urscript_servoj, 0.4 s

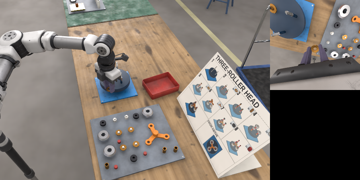R joints -94 96 83 107 82 94 121, 609 304 136, 0 0 -100, 71 -70 0, 25. Torso joints 631. Base. Camera 706 -386 842, 2 69 -72, 100 -2 1
servoj([-1.6340, 1.6788, 1.4540, 1.8689, 1.4300, 1.6462, 2.1038])
rq_move(196)
set_torso([0.631])
set_base([0.000, 0.000, 0.0000])

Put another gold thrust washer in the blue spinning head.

servoj([-1.6915, 1.7164, 1.4119, 1.6750, 1.4069, 1.7105, 2.3432])
rq_move(210)
